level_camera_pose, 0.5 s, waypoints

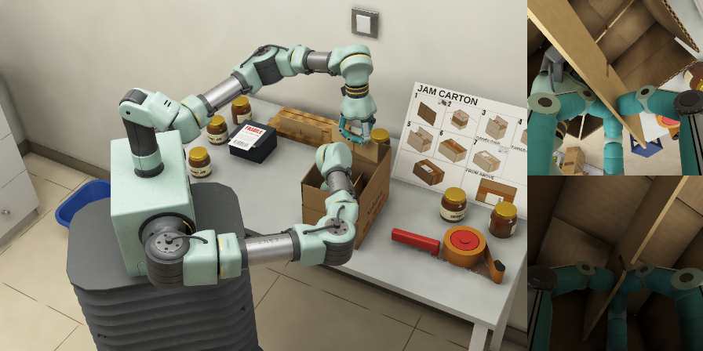R 120 1325 1347, 8 99 15, 88 0 -48, 1, tips 0 -9 132, 5 6 131, -5 6 131. L 181 1129 1419, 6 99 -11, 69 4 72, 0, tips 0 10 132, 5 -5 132, -5 -5 131. Base. Camera 1380, -5 65 75, 100 7 0
R530831587508599515588500452001t500500500i500500500m500500500 L545782605506599489569504572000t500500500i500500500m500500500 B500500500

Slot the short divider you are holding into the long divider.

R530832587508599515588500452014t500519484i479486477m520485477 L545813605507599489568504574016t500481484i478515475m522515475
